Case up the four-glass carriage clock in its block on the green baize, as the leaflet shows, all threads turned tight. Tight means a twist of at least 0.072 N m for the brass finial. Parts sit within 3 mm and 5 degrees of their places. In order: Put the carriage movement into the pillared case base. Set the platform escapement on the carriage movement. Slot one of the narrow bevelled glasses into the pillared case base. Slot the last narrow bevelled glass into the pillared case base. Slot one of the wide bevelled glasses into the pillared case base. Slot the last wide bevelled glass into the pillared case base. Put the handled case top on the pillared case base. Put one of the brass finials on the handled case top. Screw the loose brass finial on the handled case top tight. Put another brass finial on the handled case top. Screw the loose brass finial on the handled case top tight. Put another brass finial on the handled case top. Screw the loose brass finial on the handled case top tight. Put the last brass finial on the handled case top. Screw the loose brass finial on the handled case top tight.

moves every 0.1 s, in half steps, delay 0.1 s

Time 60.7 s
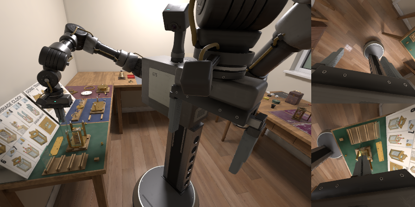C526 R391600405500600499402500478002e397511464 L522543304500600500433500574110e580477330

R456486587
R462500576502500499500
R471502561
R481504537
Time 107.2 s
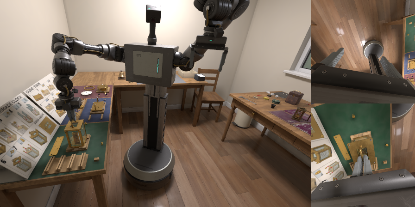C526 R391618425501600501598499522005e368524477 L555534413500600500405500531110e593467465

R501508502
R500506500
hold
hold
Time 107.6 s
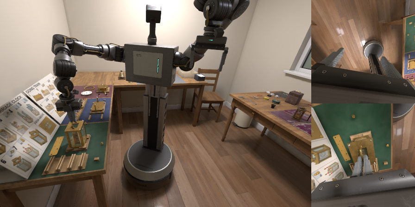C526 R391619425501600501598499522005e369526477 L555534413500600500405500531110e593467465

hold
R500504500500500500519
hold
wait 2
R500500500
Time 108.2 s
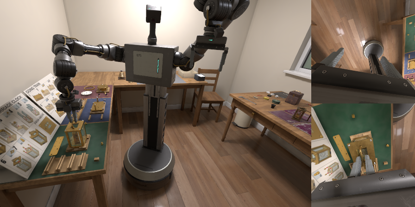C526 R391619425501600501598499522020e369526476 L555534413500600500405500531110e593467465

hold
hold
hold
hold
R498480504500494500500
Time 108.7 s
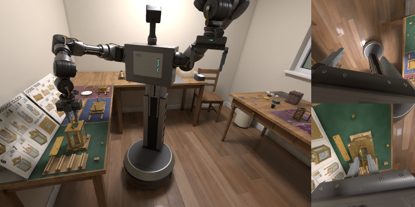C526 R391619425501600501598499522024e369526476 L555534413500600500405500531110e593467465

R496460511500482500506
R492458522499458498500
R489476536500436500500e482466528
R485490547500416500500e476468536
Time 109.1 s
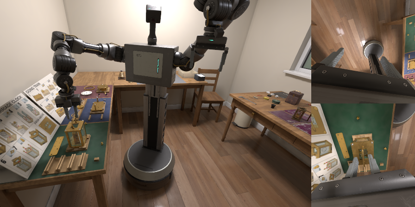C526 R389613429501600501589499546030e366520481 L555534413500600500405500531110e593467465

R484498553500404500500e474474538
R484502555500400500500e470488539
R481508555500398500500e464502541
R483536554500400500500e463524534
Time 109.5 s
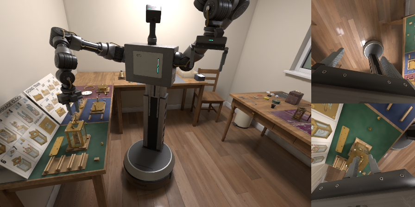C526 R387613438500600501549499587030e362517486 L555534413500600500405500531110e593467465

R483570551500402500500e462550527
R483596551500406500500e464566523
R485604547499410498500e472572516
R485602547500412500500e473576518
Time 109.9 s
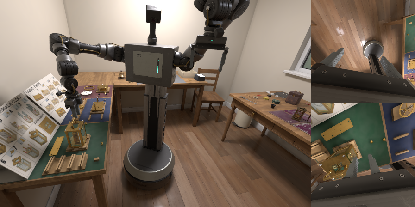C526 R383627448500600501485499599030e355525492 L555534413500600500405500531110e593468465

R487596543498418501500e476578521
R488580539498432501500e478570524
R492564531498446501500e484554519
R493542519499462498500e490530513
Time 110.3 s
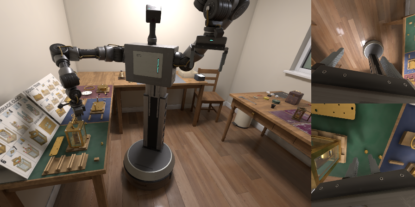C526 R381645457500600501437499578030e350540496 L555534413500600500405500531110e593468464

R496530514500476500500
R498514507500488500500
hold
hold
